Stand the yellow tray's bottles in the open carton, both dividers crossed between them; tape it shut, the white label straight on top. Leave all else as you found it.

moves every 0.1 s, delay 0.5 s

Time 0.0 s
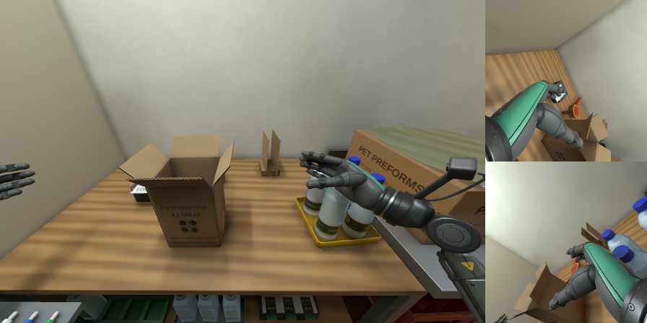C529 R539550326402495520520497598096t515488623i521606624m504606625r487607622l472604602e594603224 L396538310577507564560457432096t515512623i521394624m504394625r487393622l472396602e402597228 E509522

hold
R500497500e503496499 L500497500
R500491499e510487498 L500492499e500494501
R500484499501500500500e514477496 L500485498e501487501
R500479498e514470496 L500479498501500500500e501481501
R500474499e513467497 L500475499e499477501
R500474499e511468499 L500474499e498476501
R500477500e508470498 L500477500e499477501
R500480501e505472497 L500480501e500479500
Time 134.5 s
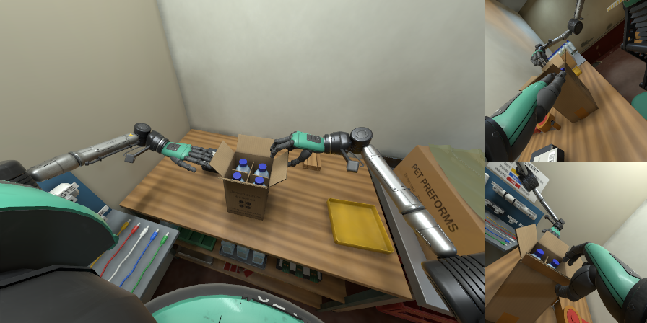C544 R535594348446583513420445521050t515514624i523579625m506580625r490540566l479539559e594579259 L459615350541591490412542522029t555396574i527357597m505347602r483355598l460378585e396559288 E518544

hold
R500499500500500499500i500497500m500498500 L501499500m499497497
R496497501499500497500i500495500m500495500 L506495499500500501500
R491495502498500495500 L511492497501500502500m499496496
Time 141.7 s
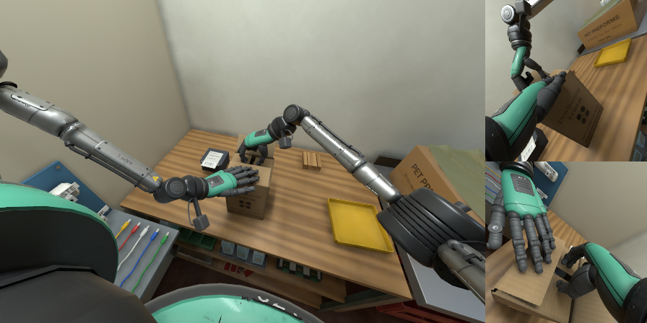C544 R512603354495600501403495525033t515524624i524572625m506572625r490540565l479539559e578564278 L497614322525595518423531444029t555396574i526359600m504345601r482355596l460377585e411512303 E518544

R509483529502514504500
R510494533502516504500 Lm501503504r502502503
R511499534503517504500
R511500534503517504500
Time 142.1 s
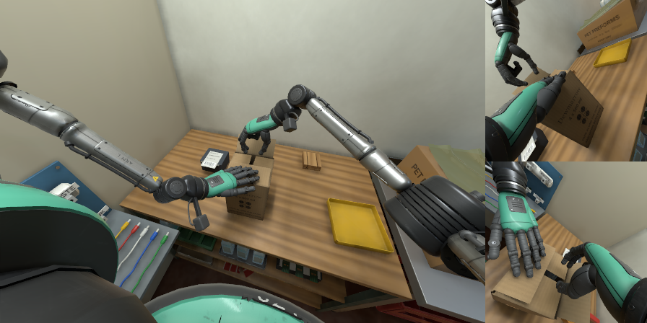C544 R513589356495600502404495526037t515521624i524573626m506573625r490540566l479539559e579559280 L497614322525595518423531444029t555396574i526359600m504346601r482355597l460377585e410512303 E518544

R511501534503517504500
R510503534503517504500 Lr502503503
R509510529503515503500e491492504
R507518522502512503500e495493502 Lm500503503
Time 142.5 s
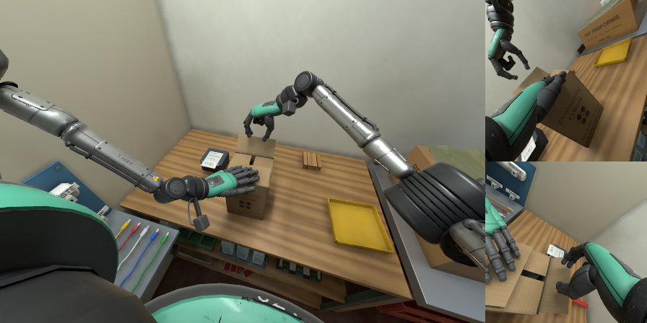C544 R516583368490599505412489545038t515520624i524573626m506573625r490540566l479539559e577554282 L497614322525595518423531444029t555396574i526358600m504346601r482355597l460377585e411512303 E518544

R504525511502508502500e500502501 Lr501502502
R501527500
R497516486500501499500
R494501477 Lr501501502
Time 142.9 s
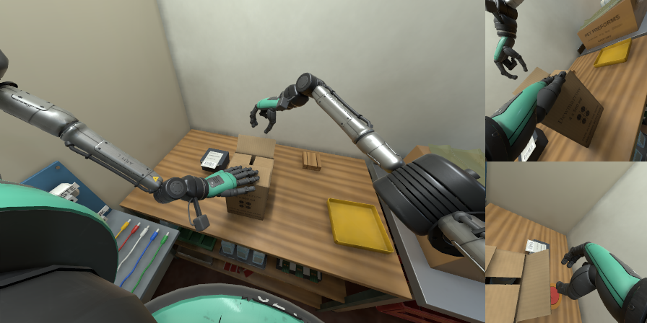C544 R520584382486598512426482565038t515520624i524573626m506573625r490540566l479539559e572551284 L497614322525595518423531444029t555396574i526358600m505347602r483355598l460377585e411512303 E518544

R494494476499500499500
R494495479498500499500
R494497481498500498500t502499500 Lr501504504
R495499482 Lr501505505
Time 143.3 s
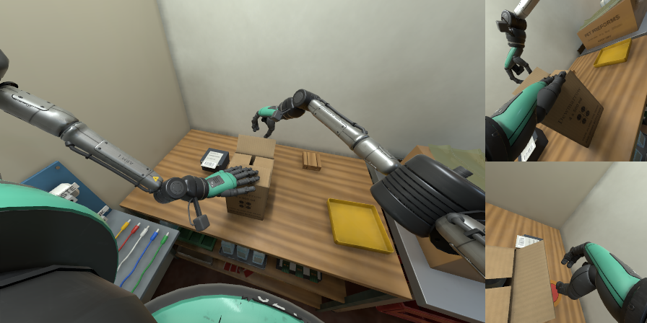C544 R521594385485598514433480571038t515520624i524573626m506573625r490540566l479539559e571551284 L497614322525595518423531444029t555396574i526358599m504347602r483356598l460377585e411512303 E518544

R495500483498500499500 Lr501504504
R495500483498500499500t503498501 Lr500501501
R495501484 Lr500500499
R495503485499500499500
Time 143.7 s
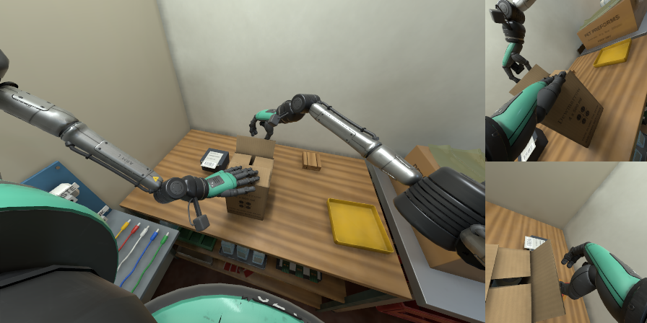C544 R519592376488598513433482572036t513521624i524573626m506573625r490540566l479539559e581555280 L497615322525595518423531444029t555396574i526358599m504347602r483355598l460377585e410512303 E518544

R496505487498500498500
R496505489 Lm501502503r500501501
R496507490498500499500t504497500 Lr500502502
R497509491498500499500t506496500
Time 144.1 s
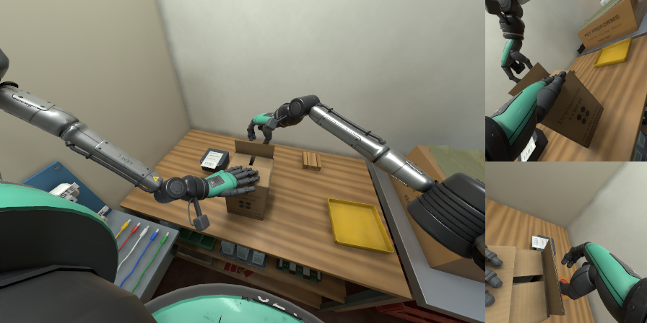C544 R517592370489599511432485572037t514521624i524573626m506573625r490540566l479539559e585555278 L497615322525595518423531444029t555396574i526358599m504347602r483356599l460377585e411512303 E518544

R497510491498500499500t507496500 Lm501502502
R497511492498500499500t508495501 Lm501501501r500502502
R497512493498500499500t509495501
R497512494498500499500 Lm501502503
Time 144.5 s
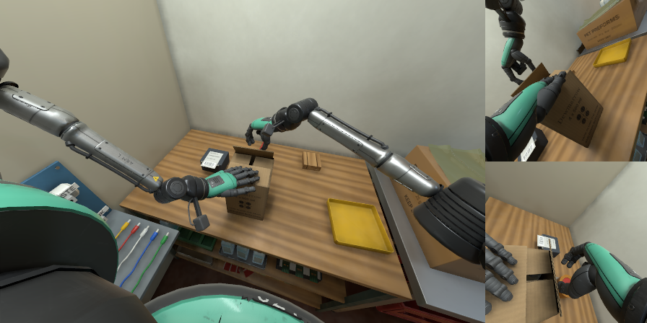C544 R515593364491599509432487572036t512522624i524573626m506573625r490540566l479539559e588556277 L497615322525595518423531444029t555396574i526358599m504346602r483355597l460377585e411512303 E518544

R498512496498500499500t508495501 Lr500502503
R499511498t506495501 Lm501502502
R500508499499500499500
Rt503496501 Lm502502502r500501501
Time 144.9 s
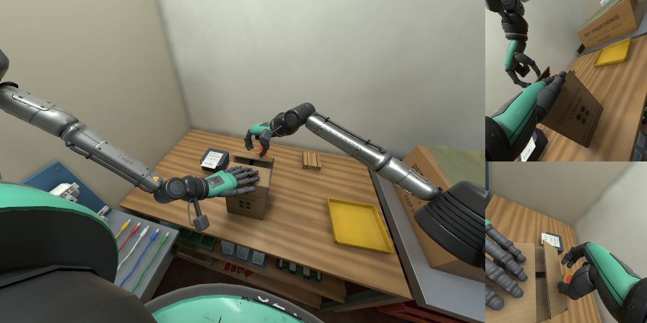C544 R515597361493600507431490572036t512522624i524573626m506573625r490540566l479539559e588558276 L497615322525595518423531444029t555396574i526358599m504346602r483356597l460377585e410512303 E518544

R500503500t501497500
Rt499498500 Lr500499500
R501502500 L498501499m501501500
R503497501t498499500 L494497500m501501500r500499499
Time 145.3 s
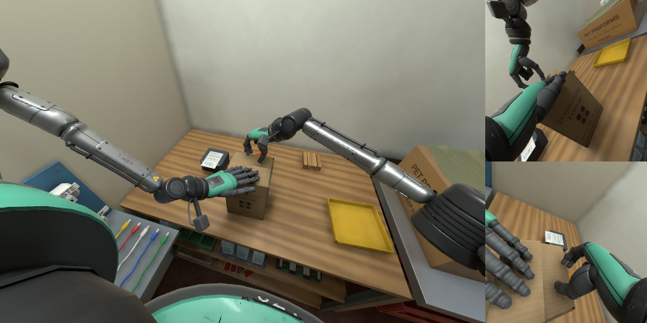C544 R514601359495600505431493572038t519520624i524573626m506573625r490540566l479539559e588559276 L497615322525595518423531444029t555396574i526358599m504347603r483356598l460377585e411512303 E518544

R504490503t498499500 L490492502m501501499
R506484504t496499500 L487489503m500501499
R507481504 L485488503m498499497
R510477505t497499501 L481487504m498498495
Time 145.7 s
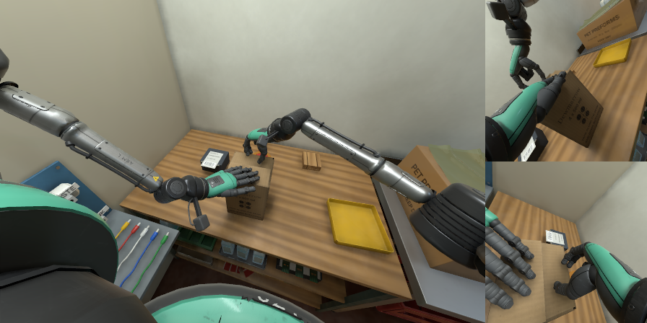C544 R514601359495600504431494572039t519519624i524573626m506573625r490540566l479539559e587559276 L497615322525595518423531444029t555396574i526358599m504348603r483356598l460377585e411512303 E518544

R513473506 L476486506499499501500m497497494e482487473
R516469508t499501500 L471485507m498495492e479488467
R515471507 L467485507m499499499e476492461
R509481504t500502499 L466485507m500501502
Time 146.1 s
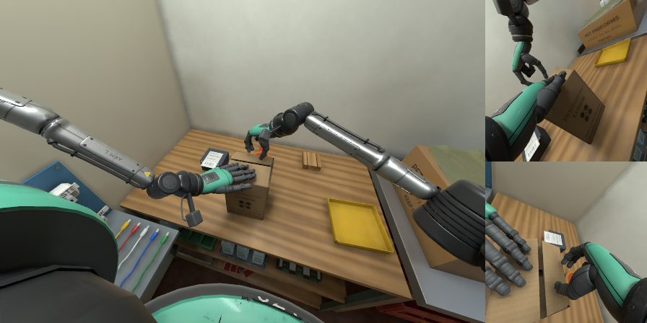C544 R515596360495600504431494572039t517519624i524573626m506573625r490540566l479539559e588557277 L493611323525595518423530445028t555396574i526358599m507349605r483355597l460377585e407509299 E518544

R503493501 L466486507
L470487506500499501500m500501502
L474490505
L477491505
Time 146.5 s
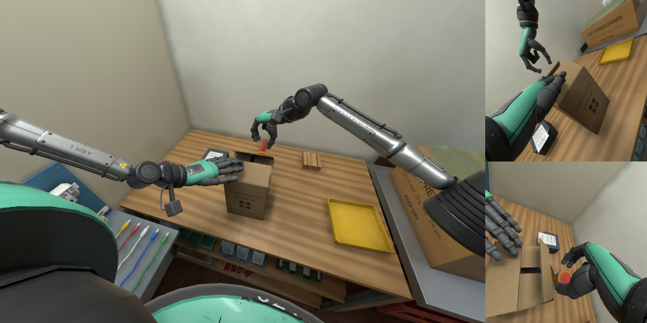C544 R521585363495600504431494572039t515519625i524573626m506573625r490540566l479539559e590553277 L483605325524595517423530444030t555396574i526358599m504345598r483355597l460377585e398505287 E518544

L486494503
hold
hold
hold
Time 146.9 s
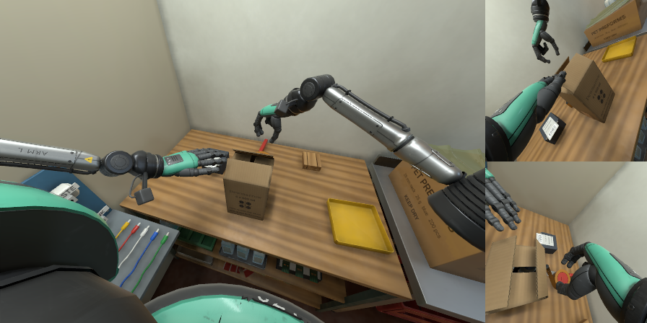C544 R523582364495600504431494572038t515520624i524573626m506573625r490540566l479539559e590550278 L470599328524595517423530444029t555396574i526358599m504346601r483355597l460377585e388507269 E518544

R519491507502502502500
R538481514503504503500
R549476517504505503500 L500499500
R548476517504505503500
